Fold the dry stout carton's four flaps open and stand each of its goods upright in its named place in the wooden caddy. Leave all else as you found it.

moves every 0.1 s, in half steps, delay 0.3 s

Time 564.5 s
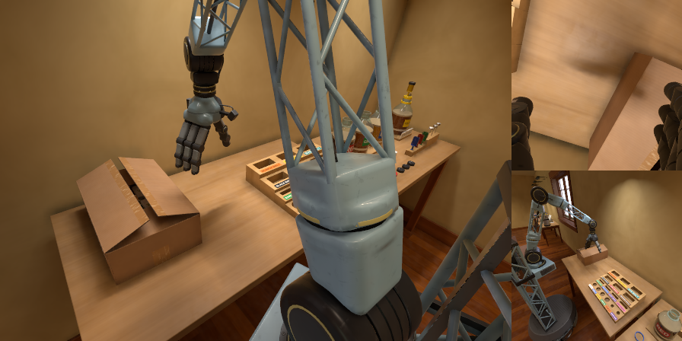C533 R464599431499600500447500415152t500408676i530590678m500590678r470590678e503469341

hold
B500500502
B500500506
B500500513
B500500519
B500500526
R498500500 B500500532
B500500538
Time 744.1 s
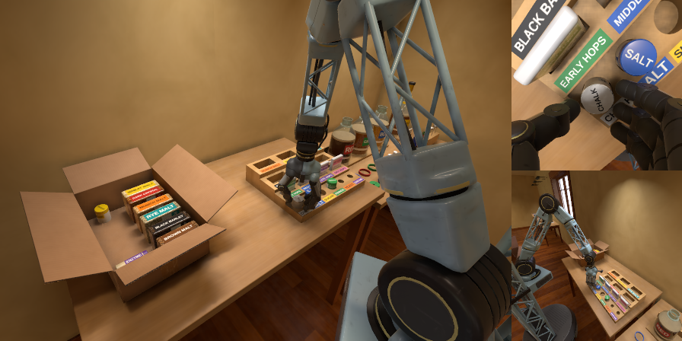C533 R541646439501600503598500479040t500467676i530531678m500530678r470530678e533482372

hold
hold
R500478500t500502500i500497500m500499500r500498500
R496450499500502500500t500505500i500494500m500495500r500495500
R486420496500504500500t500505500r500495500e517466442
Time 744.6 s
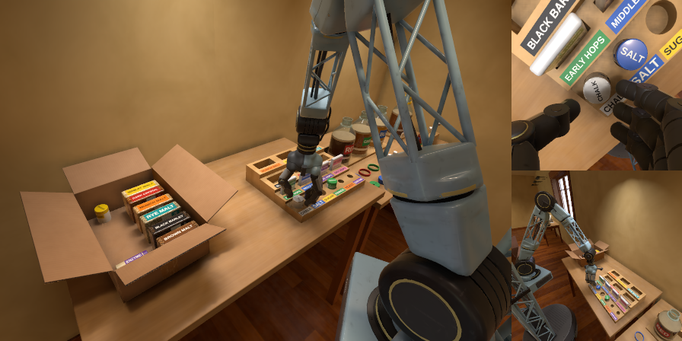C533 R541641439501600503598500479040t500467676i530531678m500530678r470530678e533479368

R469402493500508500500t500504500m500495500
R444396485500512500500t500505499i500497499m500498500r500497499
R416404477498514500500t500501500i500499500r500499500
R393424472498516500500
R379446470498518500500
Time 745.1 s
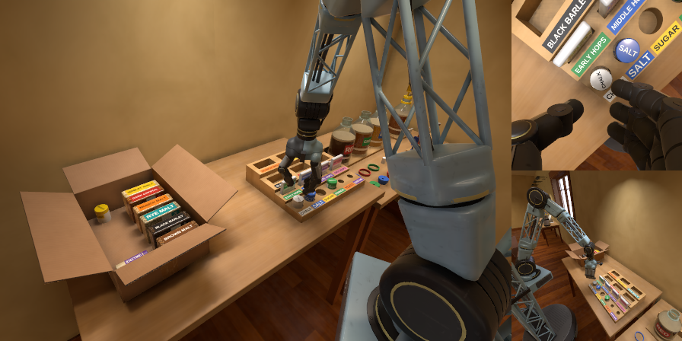C533 R538626438501600504597500476031t500472676i530525678m500526678r470526678e536473356

R372464466498520500500
R368476464498520502500
R368482464498518502500
R368484464500518502500
R366484463500518502500
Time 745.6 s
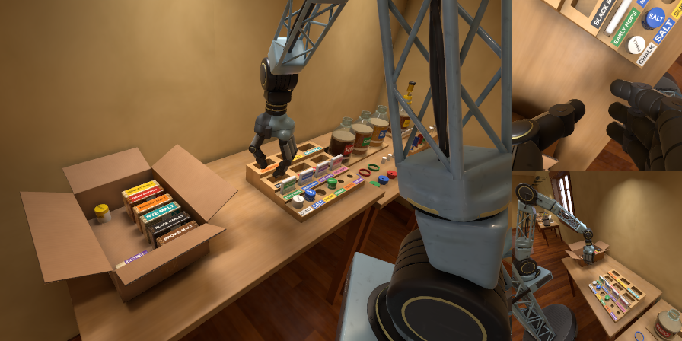C533 R510607430501600503592500461028t500473676i530525678m500525678r470525678e533468340

R368484464498518502500
R368484466498518502500e451518491
R368488466500518502500
R370498466500518502500
R372512464500518502500
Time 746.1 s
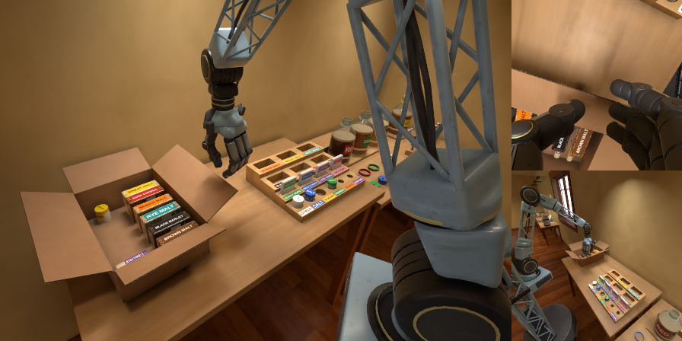C533 R471602419501600501583500444029t500473676i530525678m500525678r470525678e518472334

R383540470500518502500
R401562473500516502500e418552494
R430584481500514502500e420556492
R457596489500510502500e421558486
R483584495500506502500e434550482
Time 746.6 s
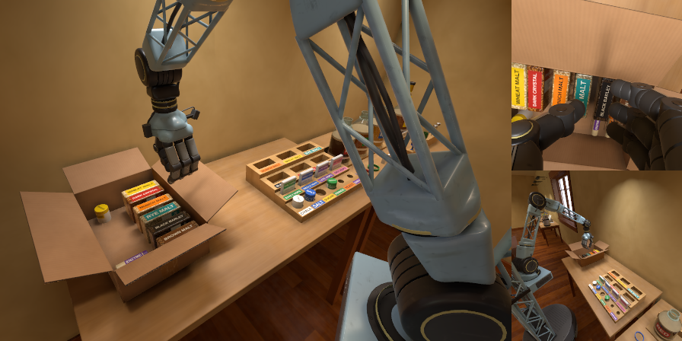C533 R440604411501600501573500432029t500473676i530525678m500525678r470525678e503480332

R496560501e452538483
R502532502e475520488
Re493506495
hold
hold
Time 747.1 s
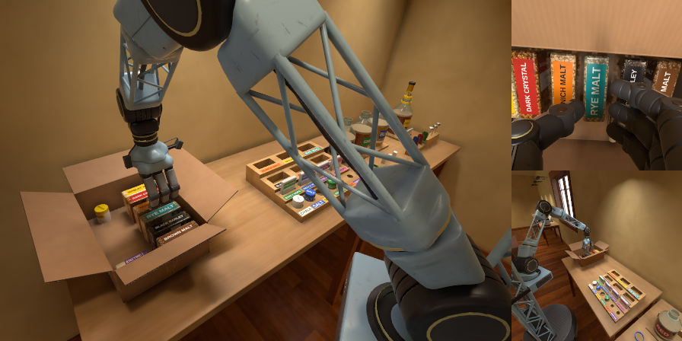C533 R429625407501600500568499426029t500473676i530524678m500525678r470525678e484494328

R502514500e487512492
R500530500e474524486
R500538500e473526492
R500536500
R502530502
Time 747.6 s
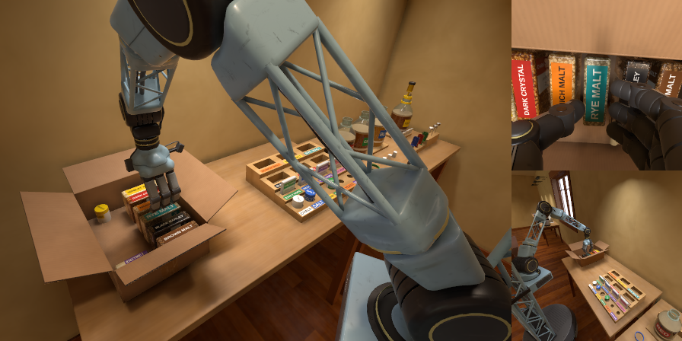C533 R430629408500600500568500426029t500473676i530524678m500525678r470525678e480497326

R500522502
R500512500
hold
Rm500499500
hold
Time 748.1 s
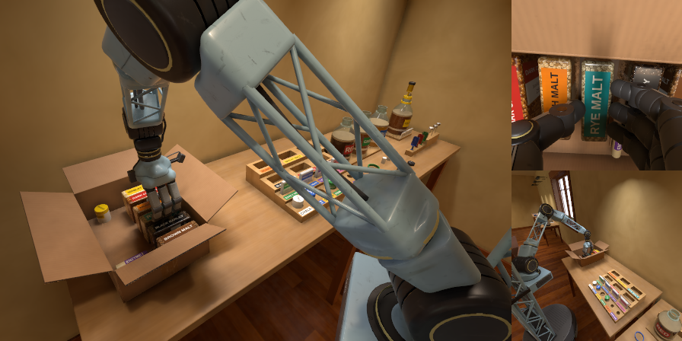C533 R429636408500600500568500426028t500474675i530524678m500525678r470525678e477501327

R498508498
R495508495t500499501
R487506490
R475506478
R464506468e482514469
R459506463m500499501e474522458
R457506463500500500500t500499501e476522460
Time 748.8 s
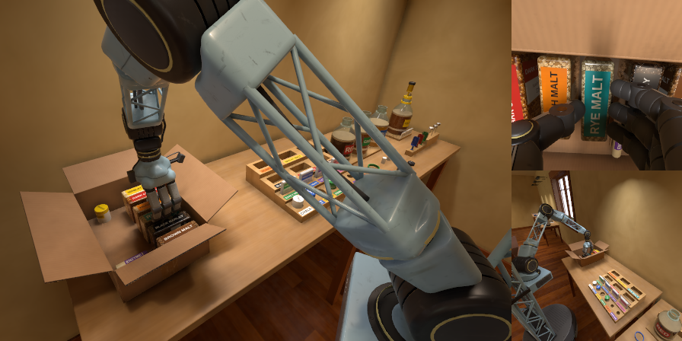C533 R428636407500600500568500426028t500474676i530524678m500525678r470524678e477501325

R457506463e478524460
R459506463e476526458
R457506463i500500499e479524462
R457506463t500499500
R459506463m500500499
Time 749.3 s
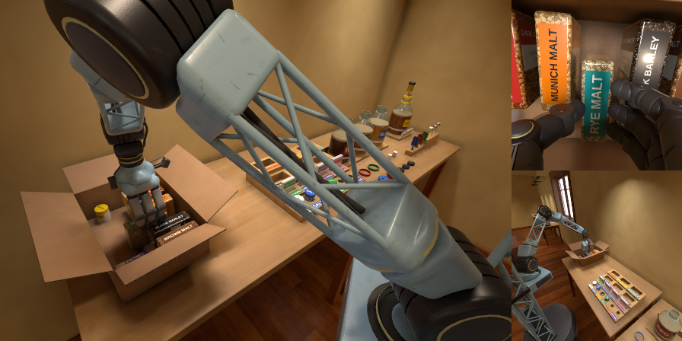C533 R419636399500600500567500426028t500474676i530524678m500524679r470525678e472505317

R463504466e486518472
R475494478i500500501e488516470
R489482490e496506475
R498468498e506494487
R500462500e511486492
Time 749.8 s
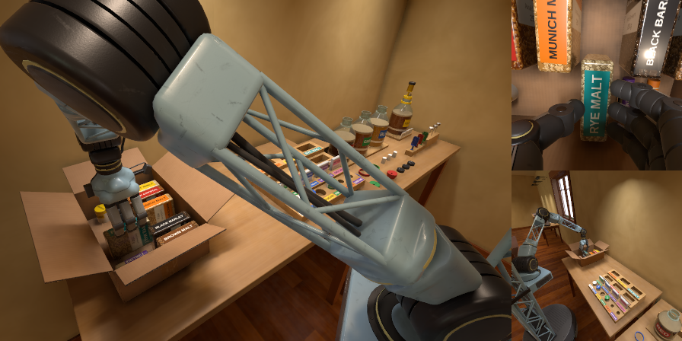C533 R409636390500600500567500426028t500473676i530524677m500524678r470525678e468510309

R500474500t500501500
hold
hold
hold
R501500518
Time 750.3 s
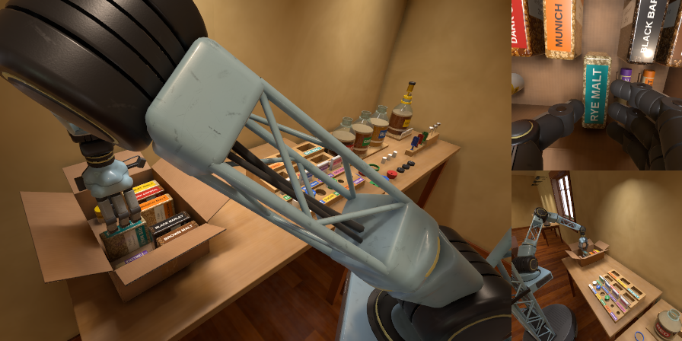C533 R408629389500600500568500426028t500473676i530524678m500524678r470525678e469509305

R504498539
R506498566
R508496582500502502500
R509496600
R509496611
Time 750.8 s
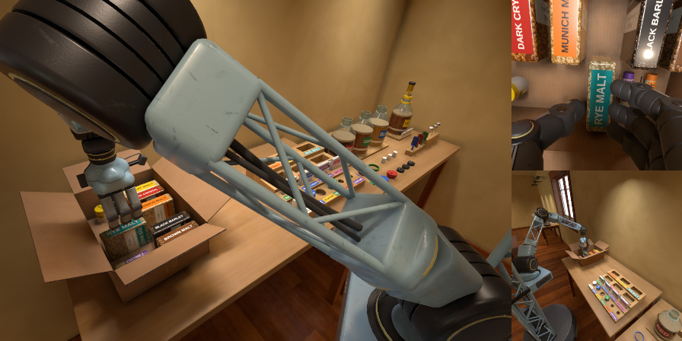C533 R408629394500600500568500426028t500473676i530524678m500524678r470525678e468511310

R508498604
R507498588
R507498564
R504496543
R503498521
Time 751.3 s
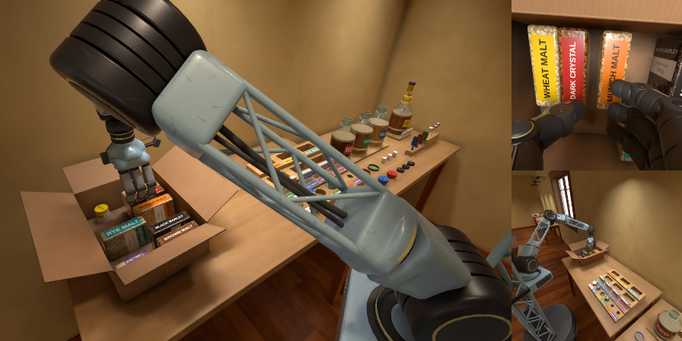C533 R410628421500600500567500426028t500473676i530524678m500524678r470525678e465517330

hold
hold
hold
R500514500500502500500
R498526500
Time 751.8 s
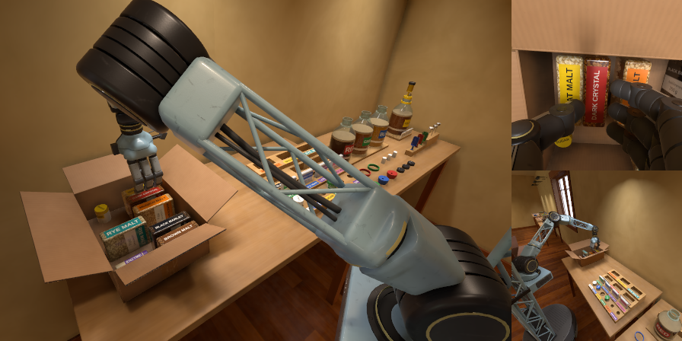C533 R411627429500600500567500426028t500473676i530524678m500524678r470525678e465519334

R498534502
R500532502
R502526500
R500520500
R500514498t500499500
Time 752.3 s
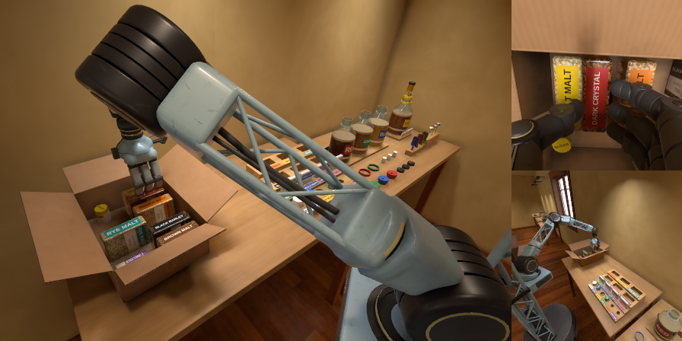C533 R410633429500600500566500425028t500473676i530524678m500524678r470525678e463522335

hold
hold
Rt500498501
hold
R497508493t500497502
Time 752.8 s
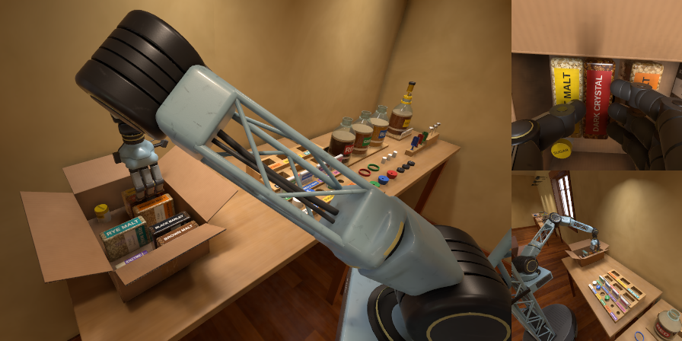C533 R410635429499600501566501425026t500475675i530524678m500524678r470525678e463522335

R490506486
R477506476
R469506467e485516480
R465506462e486516476
R463506462e489514480
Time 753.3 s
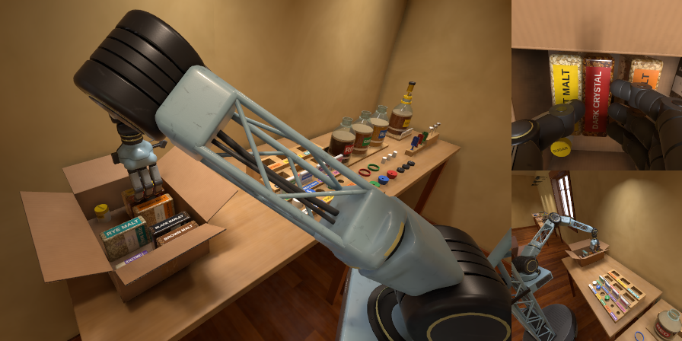C533 R409634427499600501566501425028t500473676i530524678m500524678r470525678e463522334

R463506462e491512482
R461506462e491512482
R462508460e491512482
R465508462
R465506462
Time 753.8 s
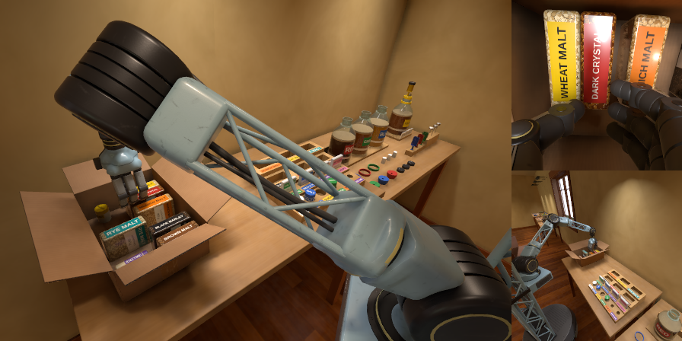C533 R399634418499600501566501425028t500473676i530524678m500524678r470525678e460525327

R467502467
R479488479t500501500
R491474493500500500500t500501499
R498464500e502492490
R500464500t500501499e502494490
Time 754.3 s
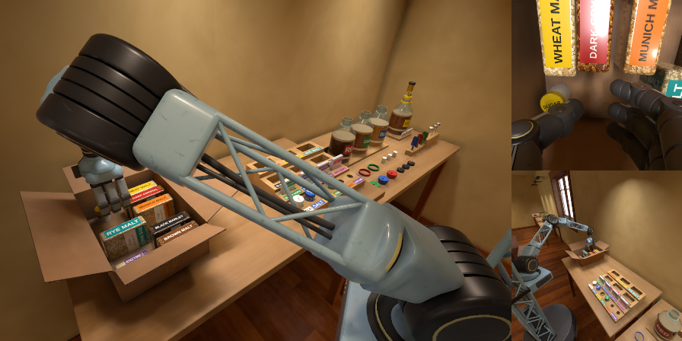C533 R391635409500600500566500425029t500472677i530524678m500524678r470525678e459527323

R500478498
R502490500
hold
hold
R506502503500486500500
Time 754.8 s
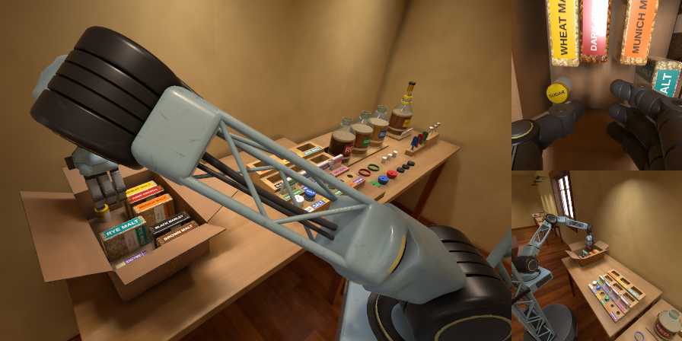C533 R391628409500600500566500425028t500473676i530524678m500524678r470525678e459525322

R512500504500468500500
R517500505500450500500
R521498505498434500500
R525498508498422500500
R529498510500416500500
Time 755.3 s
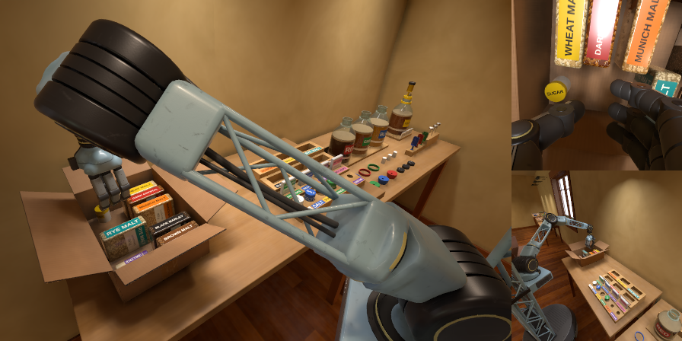C533 R393628409500600500577500436028t500473676i530524678m500524678r470525678e460523322

R529498508500414500500
R527498506500414500500e523470520
R527500510500414500500
R529500508498414500500
R529500508498414500500
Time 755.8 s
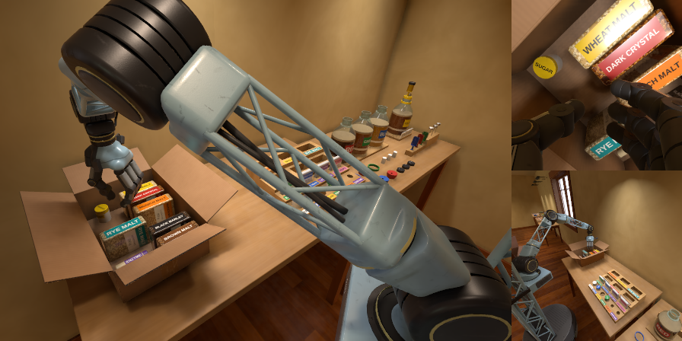C533 R400628412500600500600500505028t500473676i530524678m500524678r470525678e466515328

R529498508500414500500
R529498508500412500500
R529498508500410500500
R529500510498410500500
R529500508498410500500
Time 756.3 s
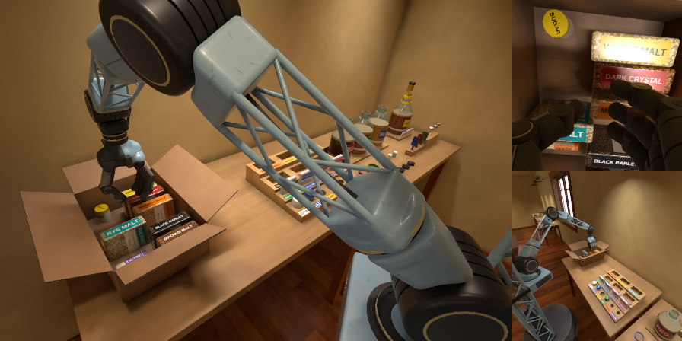C533 R407627414500600500566500575028t500473676i530524678m500524678r470525678e474507335

R531498509498410500500
R531498509500410500500
R527498508500416500500e529482525
R523500508498426500500
R519500505498442500500
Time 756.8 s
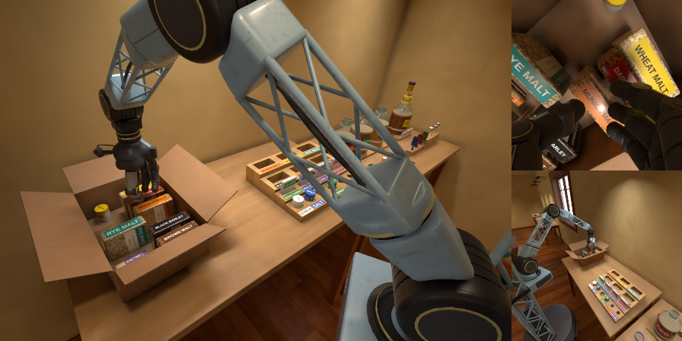C533 R416627417500600500479500598028t500473676i530524678m500524678r470525678e485499346

R516500504500458500500
R508498501500476500500
R502500500500490500500
hold
hold
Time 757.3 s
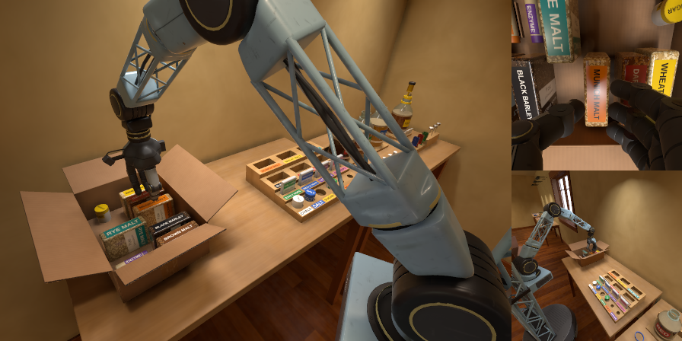C533 R420627418500600500436500577028t500473676i530524678m500524678r470525678e490496351

R500502500
R500514500
R500526502
R500534502
R498536502
R500530500
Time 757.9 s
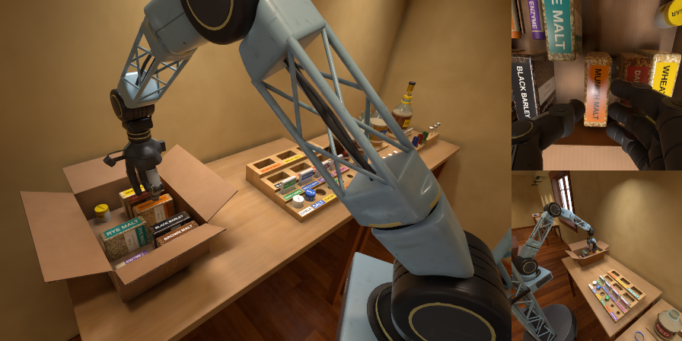C533 R420628418500600500435500576028t500473676i530524678m500524678r470525678e490496351

R500520500
R500510500
Rm500501501
hold
Rt500500501
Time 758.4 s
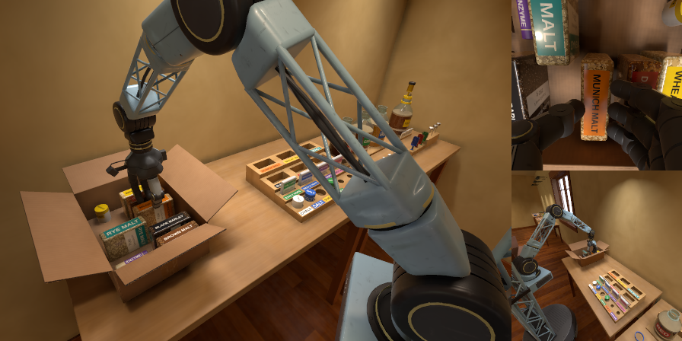C533 R420635419500600500436500576028t500473676i530524678m500524678r470525678e488499353

hold
R497510495i500501500
R491510491
R477510480
R460510470
R453510463
R451510462
R451510462i500499500m500499500
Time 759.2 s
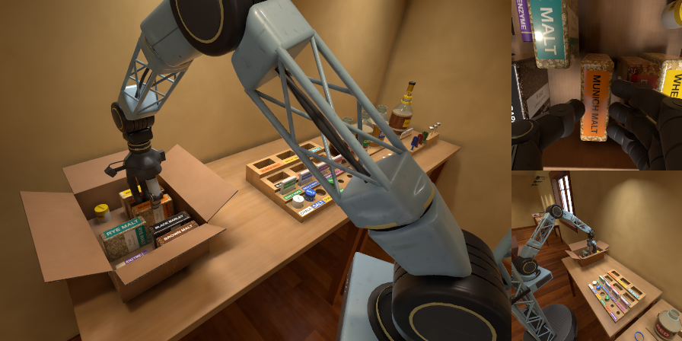C533 R418636417500600500436500576029t500473676i530525678m500525678r470525678e487500352

R451510462
R453510463500500500500
R455510465
R456510469
R460510474t500501501m500499499
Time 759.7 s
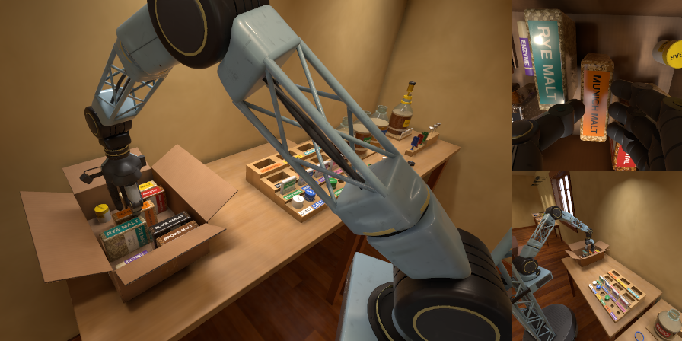C533 R405635407500600500435500576029t500473676i530525678m500525678r470525678e480504347

R468510481
R475510488i500499500
R480510497t500501500
R481510505
R480510515i500499500
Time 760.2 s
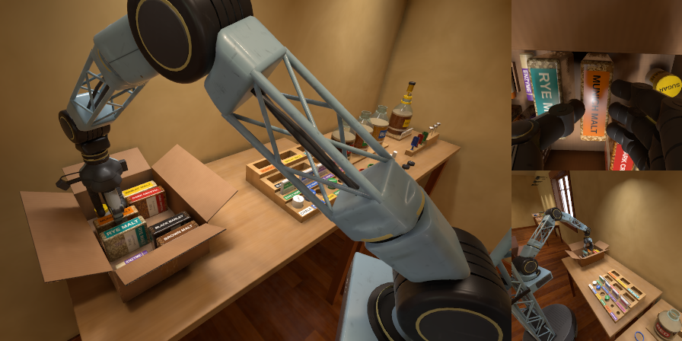C533 R397635402501600500435500576029t500473676i530525678m500525678r470525678e477507344

R478510523
R478510527
R478508527
R485500518
R499490506t500503500i500501500
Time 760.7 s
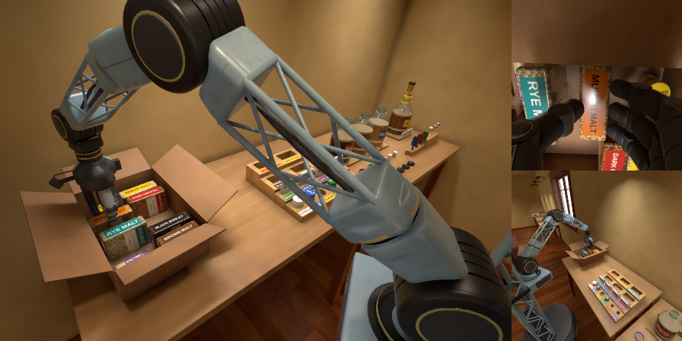C533 R392635403501600500435501576029t500472676i530524678m500524678r470525678e474511346

R528486486t500503499
R557486470502498502500
R575490461t500500499
R577494459500498500500t500499500m500500501
R575496461
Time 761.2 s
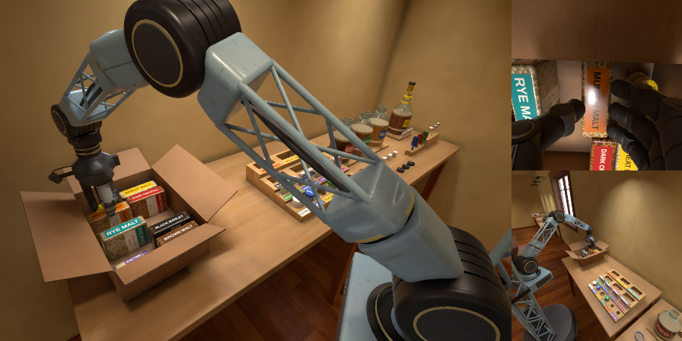C533 R393634405500600500435500576027t500474676i530525678m500525678r470525678e477507346

R568492464498498498500
R544494476
hold
hold
hold
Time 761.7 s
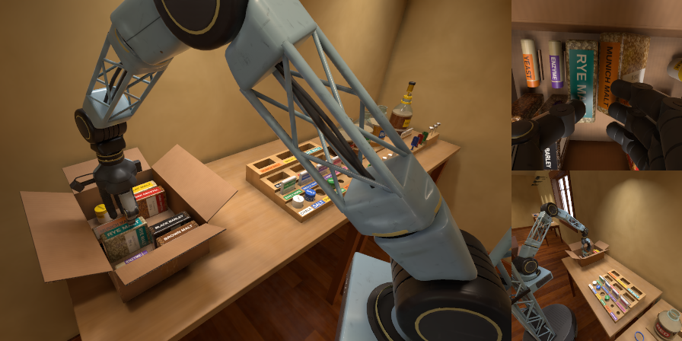C533 R412632395499600500434500575028t500474676i530525678m500525679r470525678e488494340

R481498503
R462496508
R446498510
R442498511
R448504510
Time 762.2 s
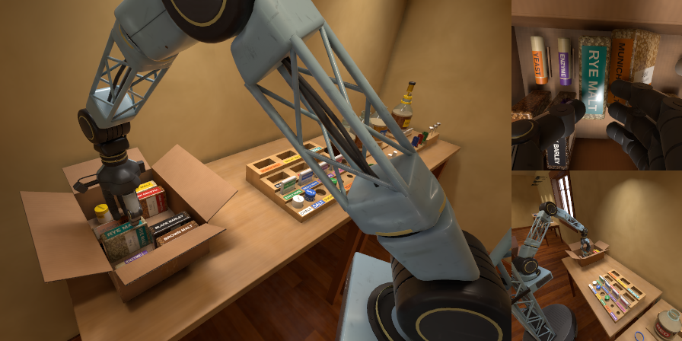C533 R412632395500600500434500575028t500474676i530525678m500525679r470525678e487495340

R460512510e472530500
R477520507e478524499
R490524502e488516502
R495518509
R492506513
